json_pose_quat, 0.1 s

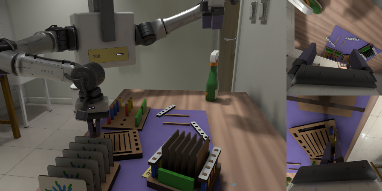R 578 -198 88, 1 0 -100, -29 -96 0, 9. L 450 340 378, 0 0 -100, 95 -31 0, 94. Base. Camera 1218 -311 413, -87 38 -32, 41 91 -3
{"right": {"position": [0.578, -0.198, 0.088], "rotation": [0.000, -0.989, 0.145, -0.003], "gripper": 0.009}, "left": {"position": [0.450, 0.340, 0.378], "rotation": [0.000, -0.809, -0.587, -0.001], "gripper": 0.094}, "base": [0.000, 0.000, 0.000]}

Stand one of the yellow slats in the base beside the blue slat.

{"right": {"position": [0.578, -0.198, 0.086], "gripper": 0.000}}
